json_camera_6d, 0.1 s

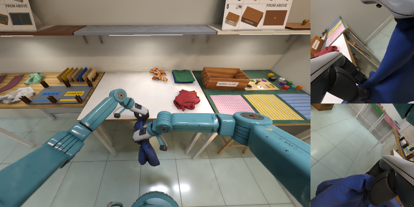R -69 214 549, 0 69 72, -100 -5 5, 0, tips -5 47 118, 19 35 119, 8 49 126. L -80 103 648, 0 68 73, -100 4 -3, 1, tips 8 -36 124, 21 -50 125, 7 -54 126. Base. Head -1 46. Camera 1339, 0 -69 -72
{"right": {"position": [-0.069, 0.214, 0.549], "rotation": [-0.072, 0.718, -0.692, -0.997, -0.053, 0.049], "gripper": 0.000, "thumb": [-0.005, 0.047, 0.118], "index": [0.019, 0.035, 0.119], "middle": [0.008, 0.049, 0.126]}, "left": {"position": [-0.080, 0.103, 0.648], "rotation": [0.049, 0.728, -0.684, -0.999, 0.038, -0.032], "gripper": 0.001, "thumb": [0.008, -0.036, 0.124], "index": [0.021, -0.050, 0.125], "middle": [0.007, -0.054, 0.126]}, "base": [0.000, 0.000, 0.000], "head": [-0.017, 0.800]}

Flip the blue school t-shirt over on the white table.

{"right": {"position": [-0.070, 0.221, 0.542], "rotation": [-0.062, 0.717, -0.694, -0.998, -0.046, 0.042], "gripper": 0.000, "thumb": [0.018, 0.068, 0.110], "index": [0.018, 0.027, 0.114], "middle": [0.005, 0.038, 0.119]}, "left": {"position": [-0.080, 0.107, 0.641], "rotation": [0.044, 0.722, -0.691, -0.999, 0.032, -0.030], "gripper": 0.000, "thumb": [0.018, -0.069, 0.109], "index": [0.019, -0.028, 0.114], "middle": [0.005, -0.041, 0.119]}, "base": [0.000, 0.000, 0.000], "head": [-0.017, 0.800]}
